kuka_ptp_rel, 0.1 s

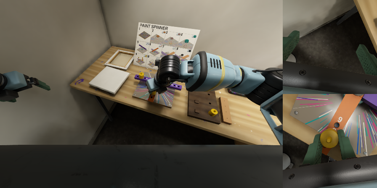R joints 102 30 -86 111 -115 82 59, 492 -67 100, 31 13 -94, 38 -92 0, 30. L joints 85 92 -56 130 72 -86 -111, 404 461 191, 38 22 -90, 51 -86 0, 110. Torso joints 450. Base. Head 0 53. Camera 162 0 506, 60 0 -80, 0 -100 0

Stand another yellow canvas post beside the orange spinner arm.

R: PTP_REL {A1 -0.20, A2 -0.01, A3 -0.14, A4 -0.10, A5 -0.25, A6 -0.19, A7 -0.02}
R: GRIP(1.3)
